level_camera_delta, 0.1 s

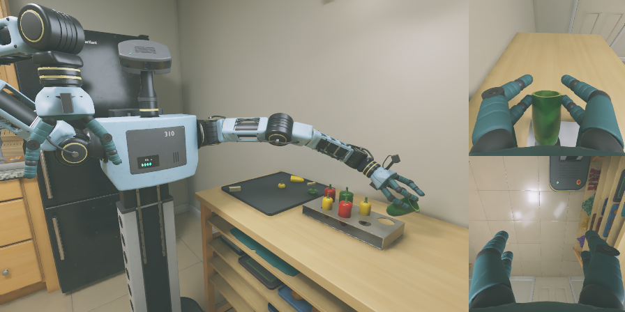R -295 111 435, 0 100 0, 80 0 60, 112, tips 19 -66 131, 19 66 131, -19 66 131, -19 -66 131. L 566 322 724, 56 46 -69, -78 0 -63, 41, tips 19 29 131, 19 -29 131, -19 -29 131, -19 29 131. Base. Camera 1330, 0 23 97, 100 1 0

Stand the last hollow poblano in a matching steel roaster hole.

R500500500 L499506509496493495501t500500499i500500500m500517495r500483496
